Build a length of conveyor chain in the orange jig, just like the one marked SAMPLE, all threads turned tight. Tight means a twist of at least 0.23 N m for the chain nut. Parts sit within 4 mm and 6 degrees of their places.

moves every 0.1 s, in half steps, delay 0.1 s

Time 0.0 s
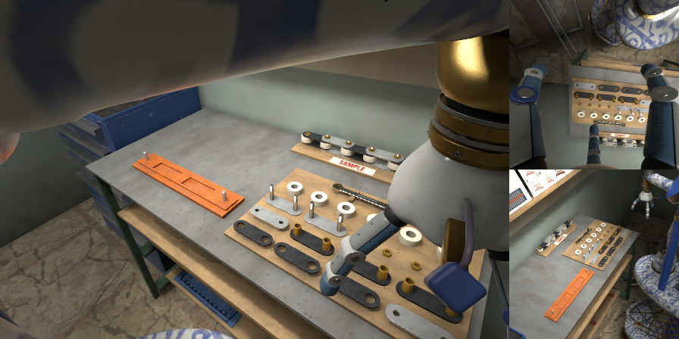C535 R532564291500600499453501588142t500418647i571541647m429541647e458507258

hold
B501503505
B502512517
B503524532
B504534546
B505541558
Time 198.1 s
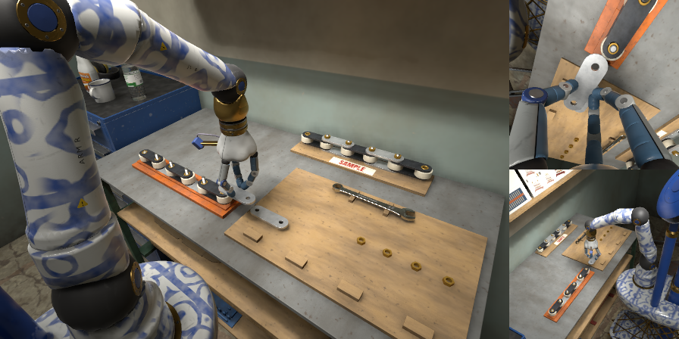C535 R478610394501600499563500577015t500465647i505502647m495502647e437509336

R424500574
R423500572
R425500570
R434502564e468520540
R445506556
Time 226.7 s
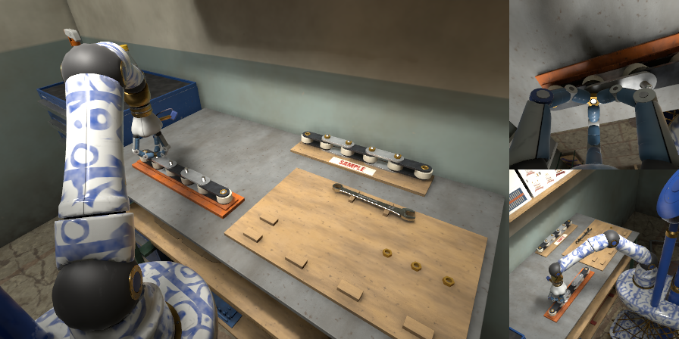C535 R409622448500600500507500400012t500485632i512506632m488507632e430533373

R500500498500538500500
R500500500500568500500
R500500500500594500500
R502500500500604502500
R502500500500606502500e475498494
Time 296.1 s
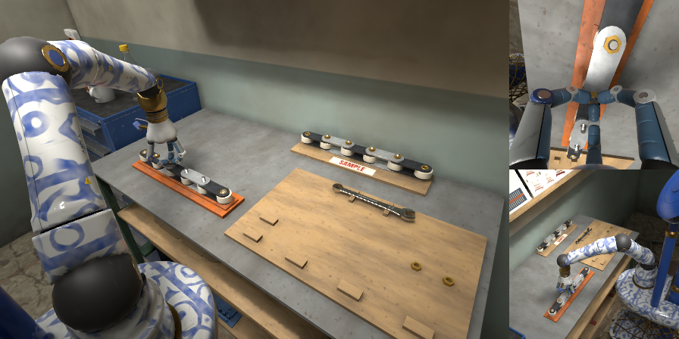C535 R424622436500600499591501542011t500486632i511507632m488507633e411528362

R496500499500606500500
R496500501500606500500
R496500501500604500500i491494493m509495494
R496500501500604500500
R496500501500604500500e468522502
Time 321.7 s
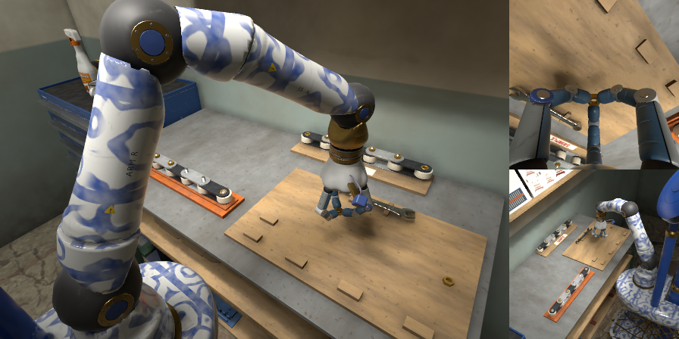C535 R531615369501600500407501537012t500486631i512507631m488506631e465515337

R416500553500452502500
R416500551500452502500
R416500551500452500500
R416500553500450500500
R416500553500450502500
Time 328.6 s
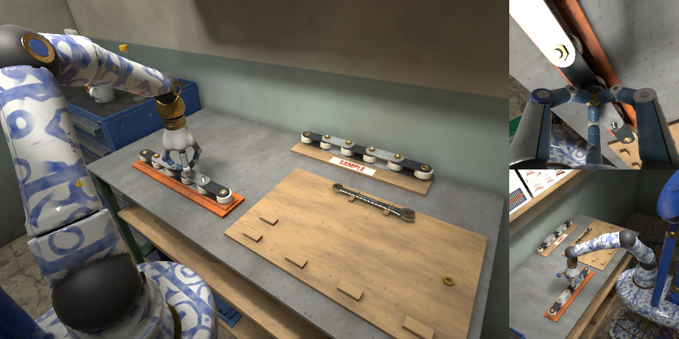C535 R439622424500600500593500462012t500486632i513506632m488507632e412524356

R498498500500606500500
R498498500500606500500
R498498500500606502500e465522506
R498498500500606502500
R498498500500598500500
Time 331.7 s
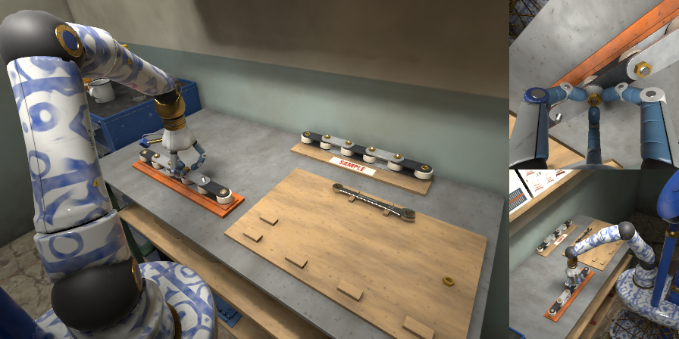C535 R439622425500600500506500600025t500479633i518510632m482510633e426519354

R500500500500396500500
R502500500500396500500
R500500500500394500500
R498500500500394498500
R500500500500396498500e512498500
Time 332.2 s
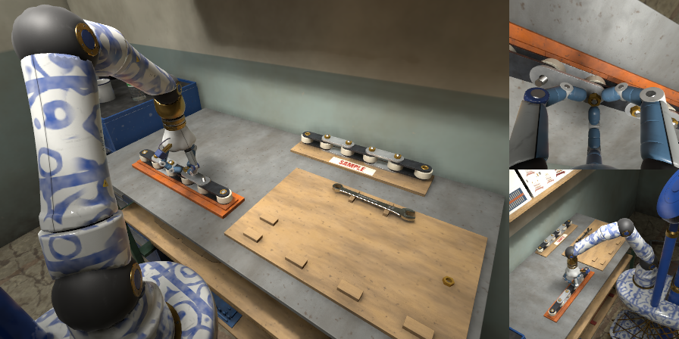C535 R438622425500600500419500558025t500479633i518510632m482510633e432518354

R502500498498396500500
R500500498498396500500
R500498500500396500500
R500498500500394500500
R500500500500394500500
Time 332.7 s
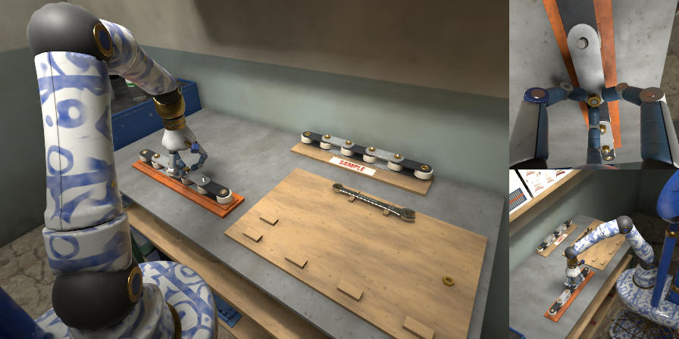C535 R438622424500600500407500462025t500479633i518510632m482510633e437518354

R502500500500396500500
R502500500500396500500e512500498
R500500500500396500500
R500500500500402498500
R500500498500440500500
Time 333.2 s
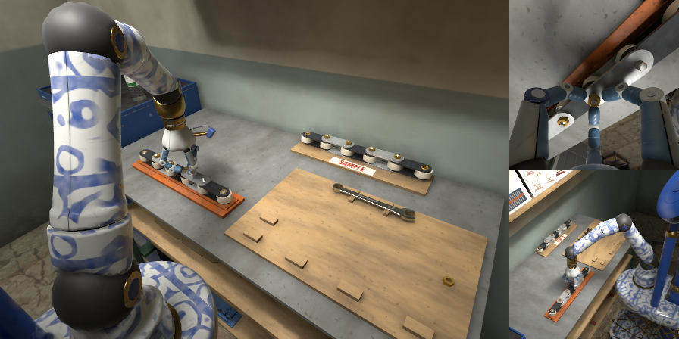C535 R439622425500600500480500402025t500479633i518510632m482510633e442518354

R500500498500480500500
hold
hold
hold
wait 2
R500496500500494500500t500505500i496498501m505497500
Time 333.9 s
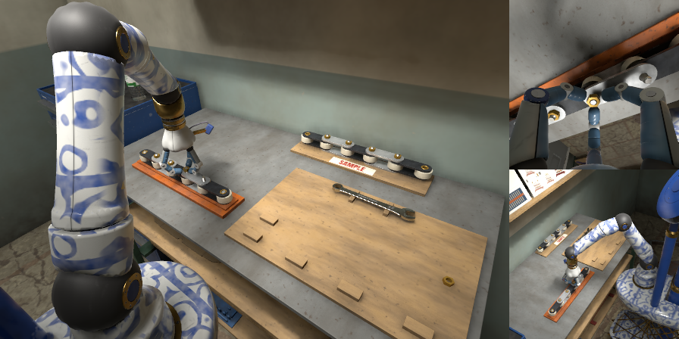C535 R439622424500600500489500401025t500479633i518510632m482510633e442518354

R498494500500488500500
R498496500500490500500t500505500i496498500
Rt500504500i495497500m505497500
R500500500500502500500t500504500i495497500m505497500
R500500500500506500500t500499500i498499500m501500500
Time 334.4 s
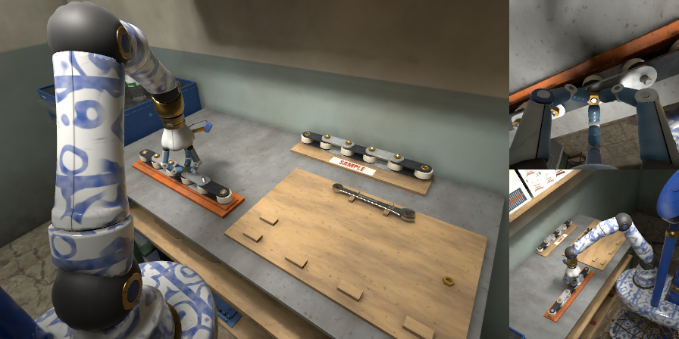C535 R438621425500600500495500400013t500485633i513507634m487507634e443518354

R500500500500524500500t500502498i497498497m504498497
R500500500500546500500t500505496i493496494m507496494
R500500500502574502500t500506496i491496493m508494493
R500500500502594502500t500506496m509494493
R500500500500602500500
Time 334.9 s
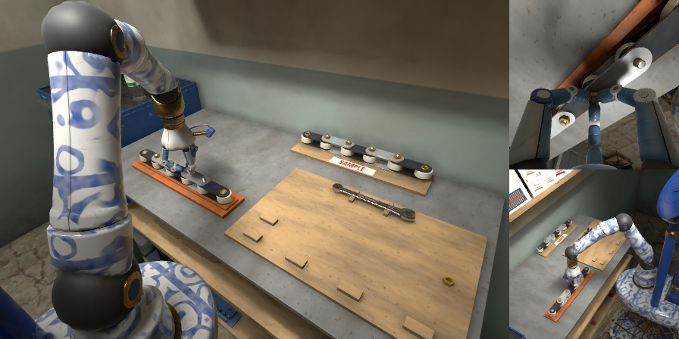C535 R438621425500600500452500412012t500486632i512507632m488507633e441518354

R500500500500606500500
R500498500500606500500
R500498500500606500500
R500500500500606502500
R500500500500606502500
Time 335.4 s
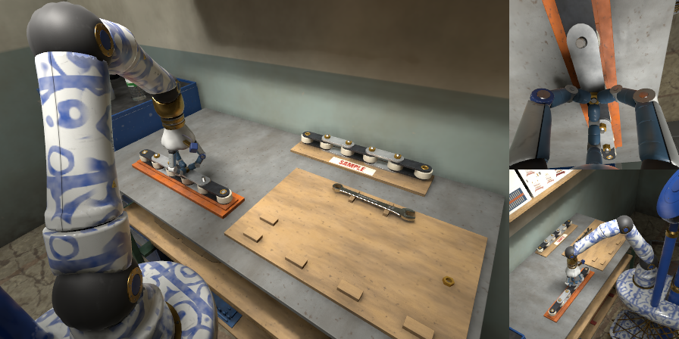C535 R438622425500600500400500504012t500486632i512507632m488507632e436517354

R500498500500606500500
R500498500500604500500e474502502
R500498500500604502500
R500500500500606502500
R500500500500606500500
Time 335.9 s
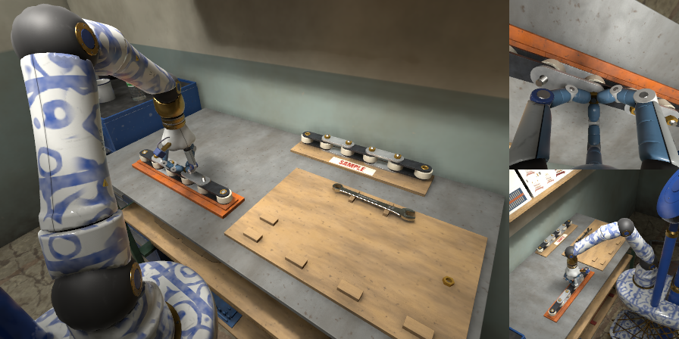C535 R438622425500600500450500587011t500486632i512507632m488507632e430518354

R498500500500606500500
R498500500500606500500
R498500500500604500500e474506502
R498500500500604502500
R498500500500606502500
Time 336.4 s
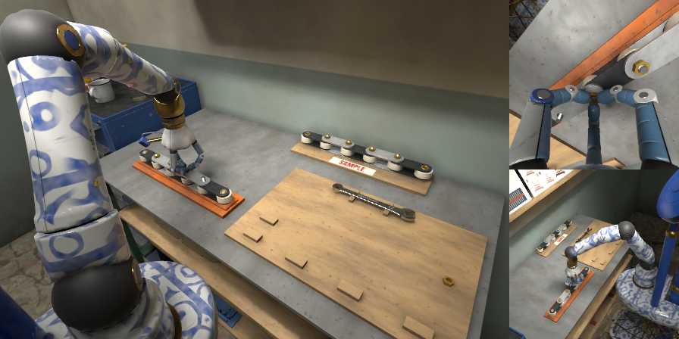C535 R438622425500600500547500588011t500486632i511507632m488507633e424519355

R498500500500606500500
R498500500500604500500e468508502
R498500500500604500500
R498500500500606500500
R498500500500606500500i493494495m509494493
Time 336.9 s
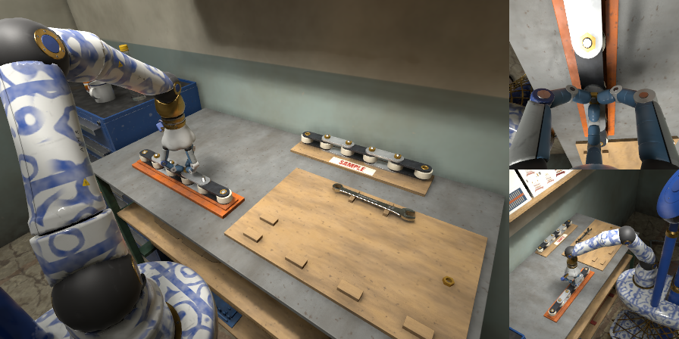C535 R439622425500600500600500507011t500486632i511507632m488507633e417521356

R498500500500604500500
R498500500500604500500
R496500501500606500500e464516504
R496500501500606500500
R496500501500604500500
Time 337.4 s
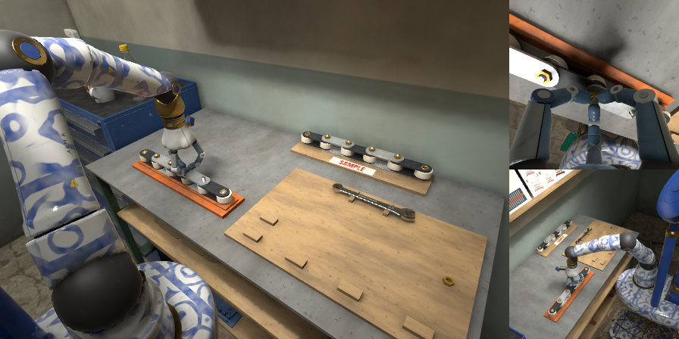C535 R439622424500600500559500419011t500487632i512507633m488507632e409525357

R496500501500604502500e463522506
R496500501500598502500
R496500503500560500500
R498500502500520500500
Rt500504498i491494493
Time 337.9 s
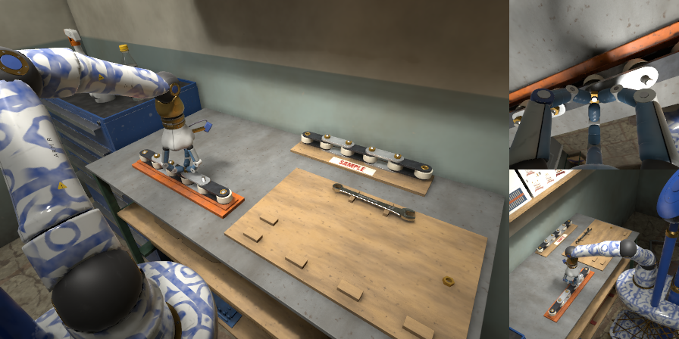C535 R438622424500600500495500400011t500486632i513507633m489507632e402529358

hold
Rt500503498i493495495m506496495
Rt500501499i498498498m502499498
R498500500500496500500t500499500i501500500m499500500
R498500500500494500500t500498500i501501500m499501500
R498502500500488500500t500497500i501501500m497501500
R500502502500472498500t500497500i502501500m497502500
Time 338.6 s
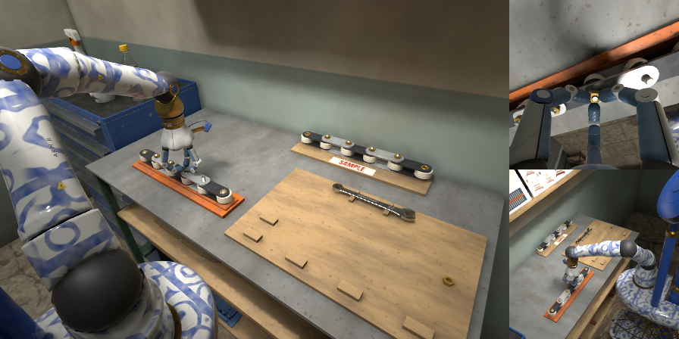C535 R438622425500600500500500400014t500485632i514508633m488507632e403529358

R502500500500452498500t500495500i504502500m495503500
R502500500500426500500i504502500m495503501
R500500500500406500500t500497501
R500500500500398498500i501501500
R502500498500396498500
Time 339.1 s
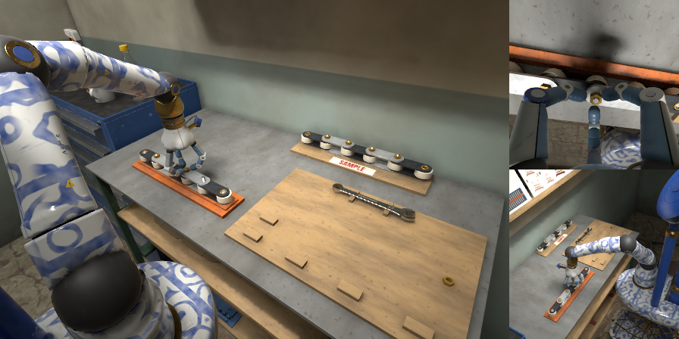C535 R438622425500600500567500425025t500479633i518511633m483510633e410524356

R502500500500394500500e528486495
R500498500500394500500
R500500500500396500500
R502500500500396500500
R502500500500396498500
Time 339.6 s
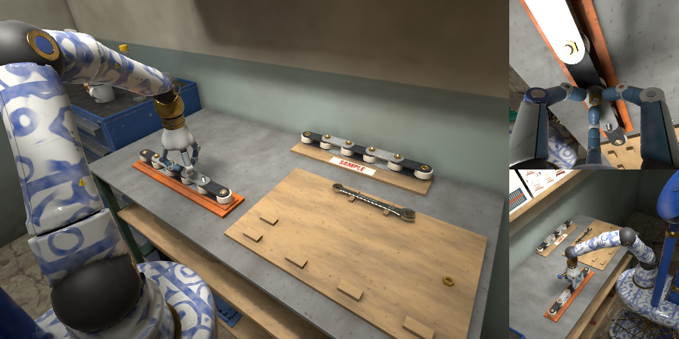C535 R438622425500600500599500517025t500479633i518511633m482510633e418521355

R500498500500396498500
R500498500500396500500
R500500500500396500500
R500500498500396500500e518496499
R500500500500394500500
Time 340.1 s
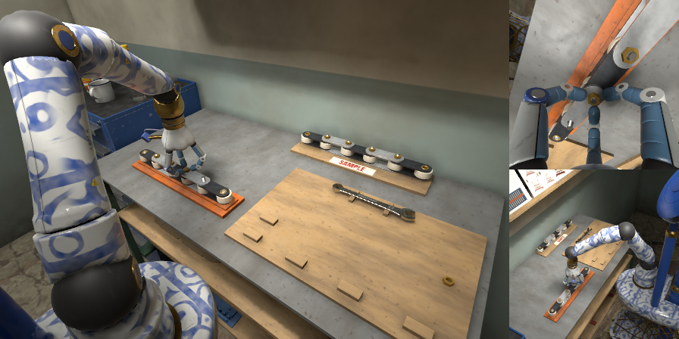C535 R438622425500600500539500592025t500479633i518511633m482510633e425519354

R502500500500394498500
R502500500500396498500
R500500500498396500500
R500498500498396500500
R500498500500396500500
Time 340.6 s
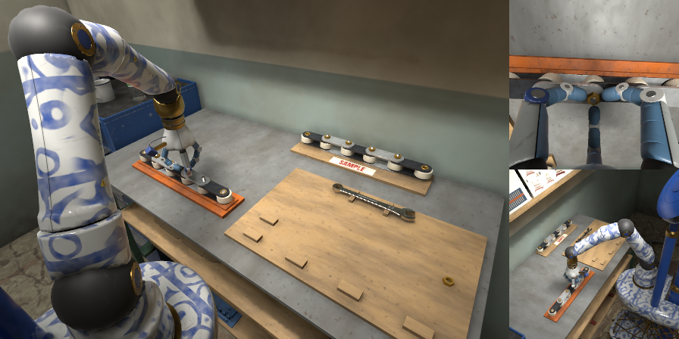C535 R438622425500600500443500582025t500479633i518511633m482510633e431518354

R500500498500396500500
R500500498500396498500e512500500
R500500500500394498500
R500500500500394500500
R502500500500396500500
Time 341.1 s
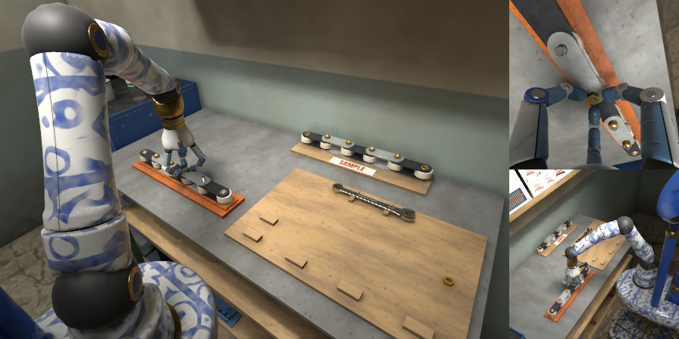C535 R438622425500600500400500495025t500479633i518511633m482510633e436518354

R500500500500396500500
R500500500500396500500
R502500500500396498500
R500500498500394498500e512500500
R500500498500394500500
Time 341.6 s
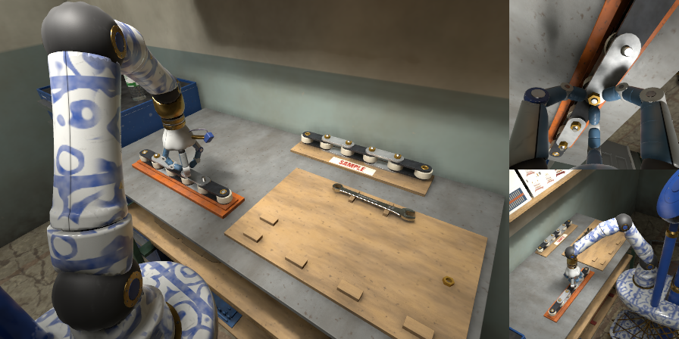C535 R438622425500600500451500413025t500479633i518511633m482510633e441518354

R500500500500402500500
R500500500500440500500
hold
R500498500500498500500
hold
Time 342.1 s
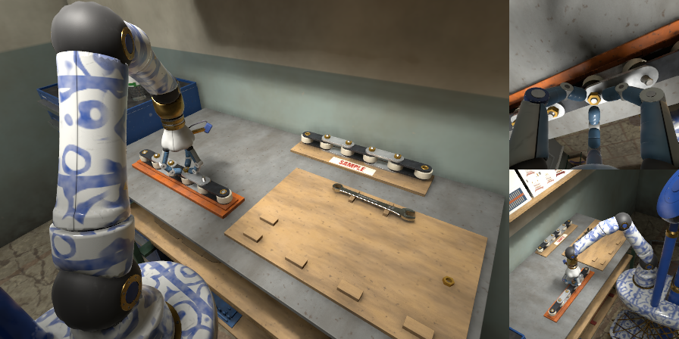C535 R438622425500600500496500400025t500479633i518511633m482510633e444518354

hold
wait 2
Rt500506500i495497500m504497500
R500500500500502500500e510502500
Rm504497500e514504502
Rt500504500i495497500m505497500
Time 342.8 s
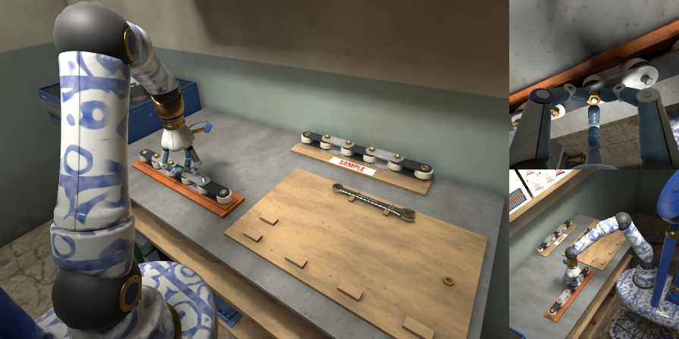C535 R438622425500600500495500400016t500485633i514508633m486508633e446518354

R500500500500502500500t500499500i495497500m505498500
R500500500500506500500t500500499i499499499m501500499
R500500500500524500500t500503498i496497496m504498497
R500500500500546500500t500506496i492496493m507496494
R500500500500574500500t500507496i490495493m509495493
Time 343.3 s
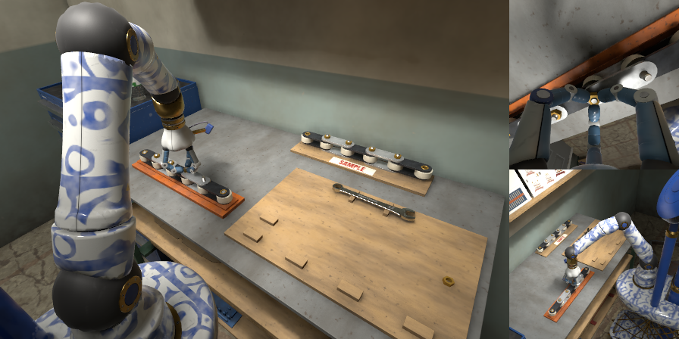C535 R438622425500600500476500403012t500486632i513507633m488507632e445518354

R500500500500594500500i491496494
R500498500500602500500t500505497m508495494
R500498500500606502500
R500498500502606502500
R500498500500606500500
